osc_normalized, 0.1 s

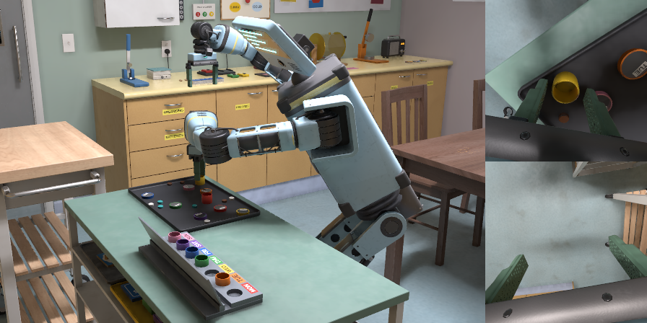R 524 -342 335, 1 0 -100, 76 65 1, 110. L 501 -34 41, 1 1 -100, 18 98 1, 50. Base. Camera 223 1935 702, 6 -95 -29, -100 -6 0

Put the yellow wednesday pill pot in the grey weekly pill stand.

[0.000, 0.000, 0.000, 0.000, 0.000, 0.000, -1.00, -0.001, -0.002, -0.005, 0.000, 0.000, 0.000, 0.09, 0.000, 0.000, 0.000]
